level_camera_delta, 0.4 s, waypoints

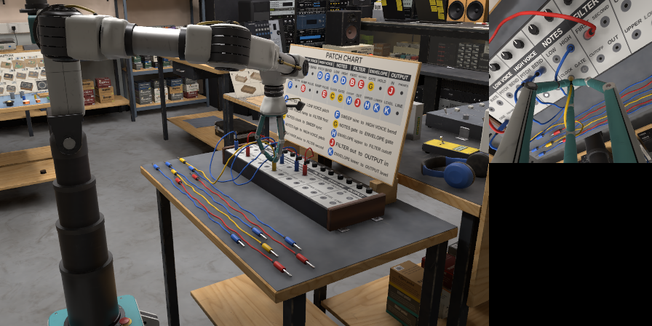R 83 505 1461, 0 100 0, -59 0 -80, 4, tips 0 -7 199, 8 6 199, -6 4 199. Base. Camera 607, -1 34 94, 100 2 0

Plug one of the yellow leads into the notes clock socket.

R500483499500500500523t500487500i509503500m489506501 B500500500
